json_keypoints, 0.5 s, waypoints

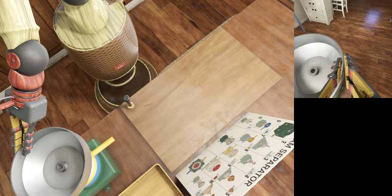R 480 -402 368, 32 -66 -68, -89 -45 1, 7. Camera 764 -96 939, -34 10 -94, 54 83 -11
{"arm": {"points": [440.9, -323.3, 449.1, 491.6, -396.4, 367.4, 467.5, -408.4, 367.7]}}

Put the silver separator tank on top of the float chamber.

{"arm": {"points": [443.6, -323.5, 431.5, 490.1, -397.5, 348.7, 472.1, -406.5, 349.1]}}
